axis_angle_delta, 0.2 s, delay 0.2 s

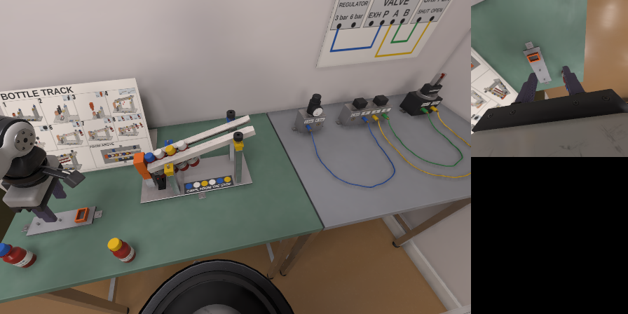R 573 348 175, 2 22 -97, -100 5 -1, 51. Base. Camera 246 -17 626, 64 -14 -75, -21 -98 0

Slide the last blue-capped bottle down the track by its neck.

position: -3.4 10.6 -2.7; rotation: 0.98 -0.10 -0.16 3.0
base: 0.0 0.0 0.0
